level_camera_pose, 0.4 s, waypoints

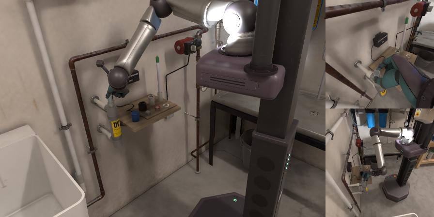R -275 484 1058, -60 75 28, 44 2 90, 2, tips 18 34 124, 21 66 126, 6 36 72, -9 33 67, -19 33 62. Base. Camera 663, -3 47 88, 100 6 0
R431621514440575528544502590002t500500500i500500500m500500500r500500500l500500500 B500500500

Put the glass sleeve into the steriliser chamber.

R431628514440575528544502590000t502512496i499489497l501500500
